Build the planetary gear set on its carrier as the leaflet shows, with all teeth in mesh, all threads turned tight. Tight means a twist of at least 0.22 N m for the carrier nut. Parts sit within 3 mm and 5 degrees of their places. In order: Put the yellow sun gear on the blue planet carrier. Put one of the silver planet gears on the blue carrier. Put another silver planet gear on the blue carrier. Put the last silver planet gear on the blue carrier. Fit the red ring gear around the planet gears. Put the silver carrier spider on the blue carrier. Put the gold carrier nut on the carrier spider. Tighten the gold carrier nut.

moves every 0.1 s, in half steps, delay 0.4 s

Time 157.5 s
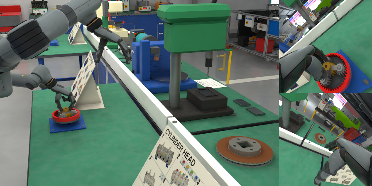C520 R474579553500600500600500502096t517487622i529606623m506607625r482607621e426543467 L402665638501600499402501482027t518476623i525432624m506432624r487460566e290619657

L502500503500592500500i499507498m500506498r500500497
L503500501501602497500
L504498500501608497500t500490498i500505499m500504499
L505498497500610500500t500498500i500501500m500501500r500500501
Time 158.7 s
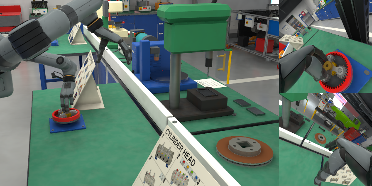C520 R475579553500600500600500502096t517487622i529606623m506607625r482607621e426543467 L403665637502600499484501599030t517477624i526430625m506432624r487460561e317596680

L500500496497406499500m500499500r500500503
L499500498498402501500r500500504e455608413
L498500501500394500500i500501500m500501500r500500505
L501500502500388500500t500495500i499506500m500505500
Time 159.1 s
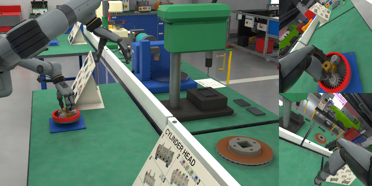C520 R474579553500600500600500502096t517487622i529606623m506607625r482607621e426543467 L402665638501600499419501558036t517480624i526427625m506428624r487460561e299597676

L501500502501388502500e531604391
L501498502501418502500i499506500m500505500
L502500499501462502500i500502499m500501499
L500500500t501490498i500504499m500503499r500500498
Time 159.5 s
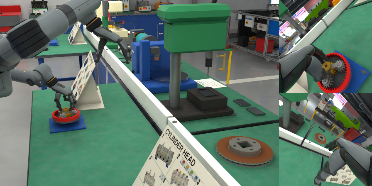C520 R474579554500600500600500502096t517487622i529606623m506607625r482607621e426543467 L402665638501600498400501498036t517479624i526427625m506427625r487460564e290617659

Lt502485496i500506498m500504498r500500497
Lt501492498i500503499m500501499
L500500500502526499500t501492498i500504499r500500497
L500500500502566499500t501491498i500505499m500502500r500500497
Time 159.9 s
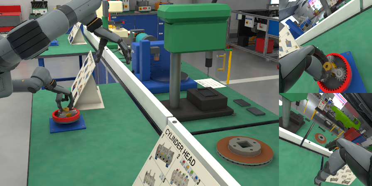C520 R474579553500600500600500502096t517487622i529606623m506607625r482607621e426543467 L402665638502600498424500435029t516477624i525432625m506433624r487460567e295632643

L500500500502592499500t501489498i499506499m500503500
L500500500501598497500t501488497i499507498m500504499r500500497e483400601
L499500498501600497500t501486497i499508498m500505498
L499500498499600498500r500500497
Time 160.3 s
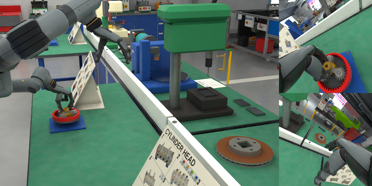C520 R474579553500600500600500502096t517487622i529606623m506607625r482607621e426543467 L402665638501600499419500441027t517476623i526431625m506433623r487460564e294631644

L500500500500596500500r500499497e551394581
L500500500500594500500
L500500500500594500500e567454539
L502500499499598498500t497487496r500499499
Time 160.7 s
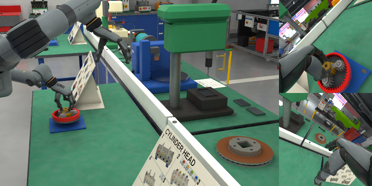C520 R474579554500600500600500502096t517487622i529606623m506607625r482607621e426543467 L402665638502600500400502509026t518474623i526431624m506433624r487460560e291611665

L500500496499602498500t498493498i500505499m500502499
L499498494500600500500t501500500i500501500m500499500r500500501
L500496496500556500500t501501500i500499500m500499500r500501501
L499498498498476501500t500501500i500499500m500499500
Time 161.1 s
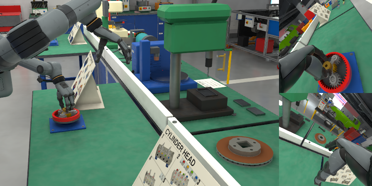C520 R474579553500600500600500502096t517487622i529606623m506607625r482607621e426543467 L403665638502600500431501572026t521474623i526431625m506433623r487459557e304594679

L497500499498422501500t500501500i500498500m500498500
L496500500498404501500t500501500i500497500m500497500
L496500500498404501500t500502500i500498500
L499498498498408501500
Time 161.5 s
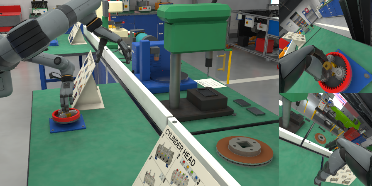C520 R474579554500600500600500502096t517487622i529606623m506607625r482607621e426543467 L403665637502600498487502599029t520476623i526430625m506432623r487458558e317596680

L501498497497410499500t497496500i500505500m500499501r500501509e437550461
L501500495497408499500m500499501
L499498498499418498500i500505500
L498496501501452497500t499499500i500501500m500501500
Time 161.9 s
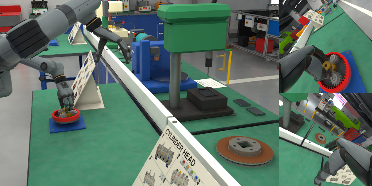C520 R474579553500600500600500502096t517487622i529606623m506607625r482607621e426543467 L402665638501600499429501571034t520478623i526427625m506429624r487459558e303593679

Lt501493499i500504499m500504499r500500499
Lt501487497i499507498m500507498r500500497
hold
L501500502t501487496i499507498r500500497
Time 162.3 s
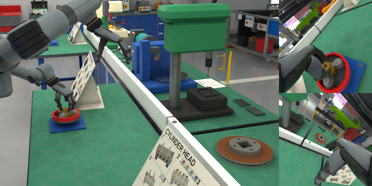C520 R474579553500600500600500502096t517487622i529606623m506607625r482607621e426544467 L402665638501600498401502513030t517476624i526430625m506428625r487460566e292607668

L501500502500502500500t501484496i499509498m500505499r500500497
L503500501500522500500t502476492i499513497m500510497
L504500502502548499500i499514496m500510496r500500497
L504500502502562499500t502473491i499516496m500512496r500500497
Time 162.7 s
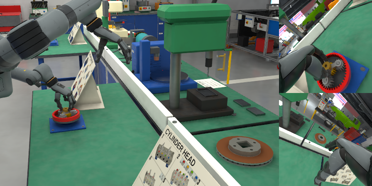C520 R474579553500600500600500502096t517487622i529606623m506607625r482607621e426544467 L402665638502600499400502506026t517474623i526431625m506431624r487460564e291609666

L504500502500566500500
L503500501500566500500t497473491m500510497r500499498
L504500502502566499500r500499498e546464526
L505500504502568499500
